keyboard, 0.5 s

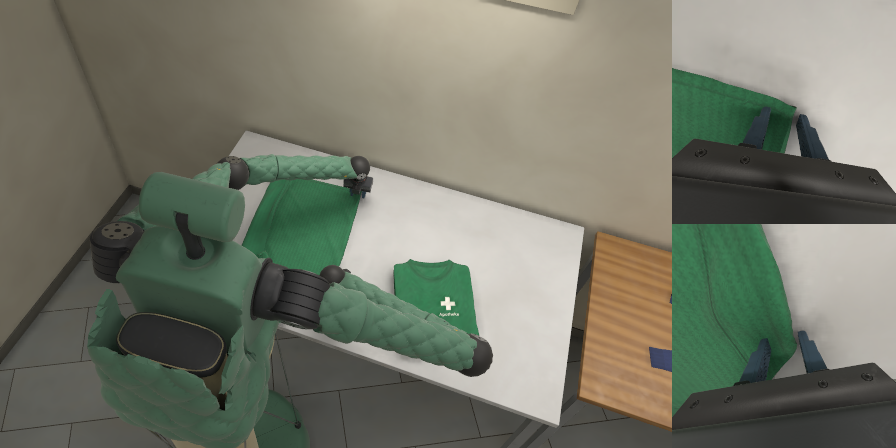R 26 1774 957, 0 100 0, 93 0 -37, 39. L 134 1773 1491, 5 98 20, 97 0 -25, 38. Base. Camera 2609, 2 80 60, 100 -2 0

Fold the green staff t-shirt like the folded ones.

R> a1 f1 w1 x2 L> a2 w1 x3
